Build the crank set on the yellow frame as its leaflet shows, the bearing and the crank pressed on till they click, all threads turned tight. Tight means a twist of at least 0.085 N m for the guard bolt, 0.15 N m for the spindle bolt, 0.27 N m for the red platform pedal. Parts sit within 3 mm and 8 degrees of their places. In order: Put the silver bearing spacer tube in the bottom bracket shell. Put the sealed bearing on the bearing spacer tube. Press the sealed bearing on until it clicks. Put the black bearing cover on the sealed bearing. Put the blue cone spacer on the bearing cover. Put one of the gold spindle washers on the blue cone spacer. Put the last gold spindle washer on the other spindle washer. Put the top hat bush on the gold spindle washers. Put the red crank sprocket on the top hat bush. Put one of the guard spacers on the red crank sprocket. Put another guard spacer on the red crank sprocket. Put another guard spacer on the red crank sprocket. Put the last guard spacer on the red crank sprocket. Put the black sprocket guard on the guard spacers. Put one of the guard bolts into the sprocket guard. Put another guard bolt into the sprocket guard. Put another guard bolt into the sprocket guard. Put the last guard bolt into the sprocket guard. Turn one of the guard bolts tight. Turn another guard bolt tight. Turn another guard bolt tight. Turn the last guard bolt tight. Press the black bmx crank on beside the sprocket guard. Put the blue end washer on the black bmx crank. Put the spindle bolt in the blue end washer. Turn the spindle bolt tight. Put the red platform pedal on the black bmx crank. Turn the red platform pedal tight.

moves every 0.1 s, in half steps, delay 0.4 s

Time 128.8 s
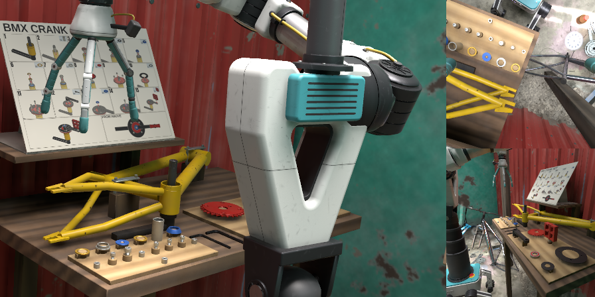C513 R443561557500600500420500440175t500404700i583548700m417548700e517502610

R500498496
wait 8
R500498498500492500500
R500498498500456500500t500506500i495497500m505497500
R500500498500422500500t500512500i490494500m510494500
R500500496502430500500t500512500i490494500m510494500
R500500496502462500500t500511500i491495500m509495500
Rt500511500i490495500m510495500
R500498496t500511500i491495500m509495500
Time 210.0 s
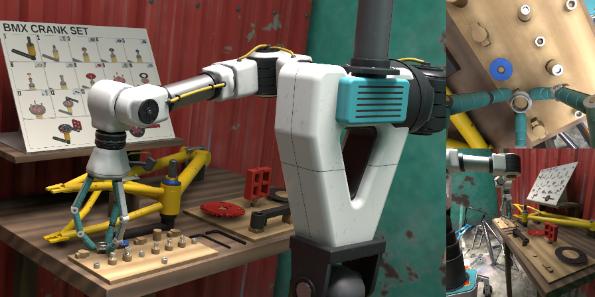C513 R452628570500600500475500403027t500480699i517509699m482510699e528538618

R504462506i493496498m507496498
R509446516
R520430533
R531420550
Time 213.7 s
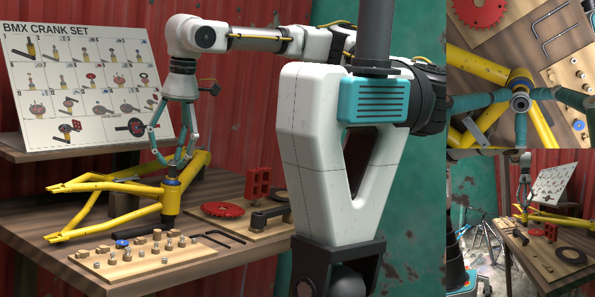C513 R481595621500600500475500403026t500481699i516510699m483510699e571522638

R500508496
R500504496
hold
hold
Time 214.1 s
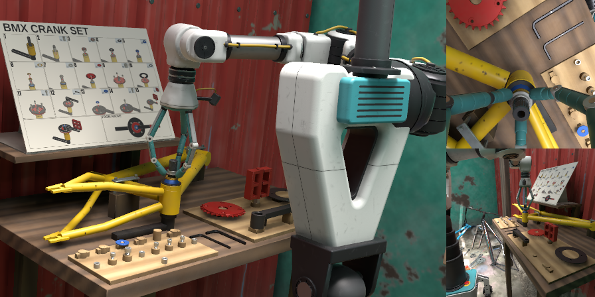C513 R481600621500600500475500403026t500481699i516510699m483510699e571525639

hold
Rt500502499i496498499m504499499
Rt500501500i500500501m501500500
Rt500499500i501501500m499500500
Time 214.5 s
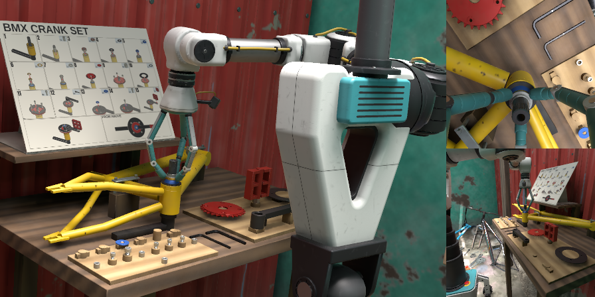C513 R481601621500600500475500403025t500481699i516510699m483510699e571525639

Rt500498500i501501500m498501500
Rt500497500i502501499m498501500
Rt500497500i502501500m498501500
Rt500492500i508504500m493504500
Rt500487500i512506500m488507500
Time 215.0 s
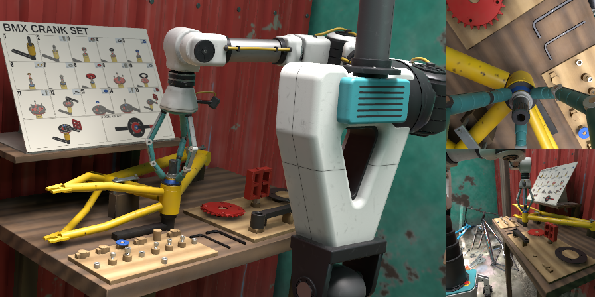C513 R481601621500600500475500403029t500480699i518511700m481511699e571525639

Rt500489500i510506500
Rt500494500m495503500
hold
hold
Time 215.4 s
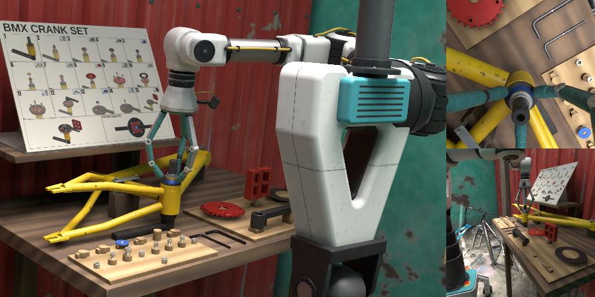C513 R481601621500600500475500403042t500473699i523514700m476514699e571525639

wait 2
R500486498t500494500i505503500m495502500
R500470498t500489500i510506500m490505500
R500444498t500485500i514508500m487508500
R502428500t500484500i515508500m486509500e506460496
R523428519t500483500i515508500m485509500
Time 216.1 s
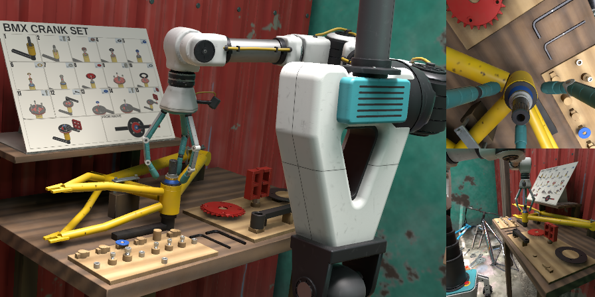C513 R481601621500600500475500403062t500462699i532519700m467519699e571525639

R546446542500498500500t500485500i513508500m486508500
R569482562500498500500
R578514572500496500500m496502500
R580542574
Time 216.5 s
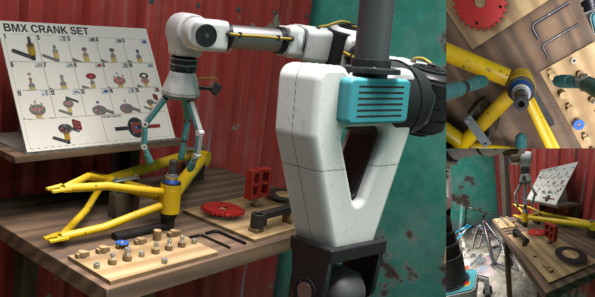C513 R481592622500600500475500403099t500444699i548528700m452528700e571521638

R576556572e576532506
R572568566502498498500
R567574562
R561584555
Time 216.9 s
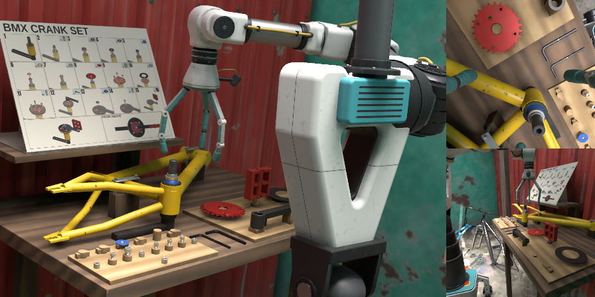C513 R495591635499600500477500403123t500432699i558534700m441534700e587522640

R551588547500498500500
R534576530
R519558513
R506536502
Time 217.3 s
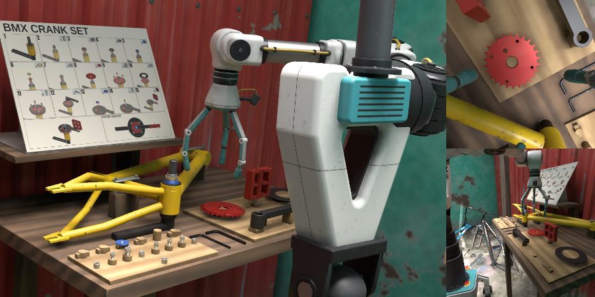C513 R508605647500600500478500402123t500432699i559534700m441534700e599529640

R500522498e502506500
R500510498502500500500
hold
R500498496
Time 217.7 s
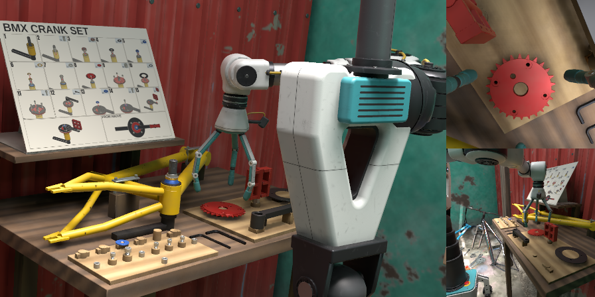C513 R512616651500600499479499402123t500432699i559534700m441534700e603534640

hold
hold
R498508496
R498520496
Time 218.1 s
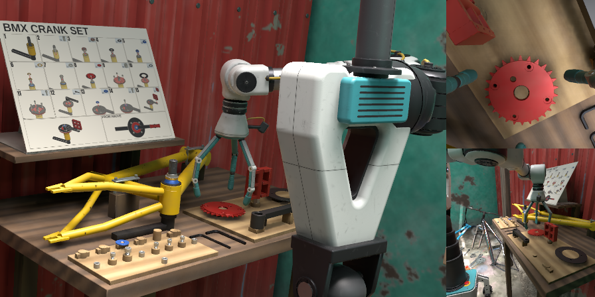C513 R513618651500600500479500402123t500432699i559534700m441534700e603534640

R500536496
R500542498
R500536498
R500526498
R500516498
